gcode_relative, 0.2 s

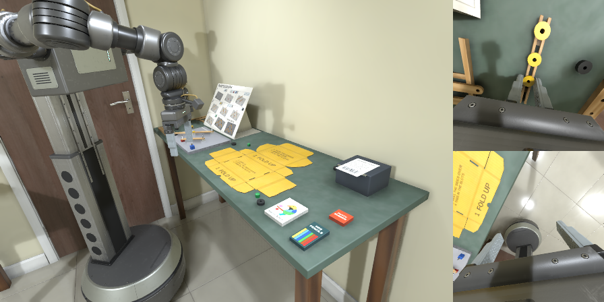R 552 -212 1000, 0 0 -100, 0 -100 0, 110. L 166 668 820, 0 0 -100, -73 -68 0, 23. Base. Camera 890 -866 1261, -26 89 -38, 97 24 -10

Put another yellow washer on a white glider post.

T2 G91 G1 X0.4 Y-0.9 Z25.7 A0.0 B0.0 C0.0 S0.0
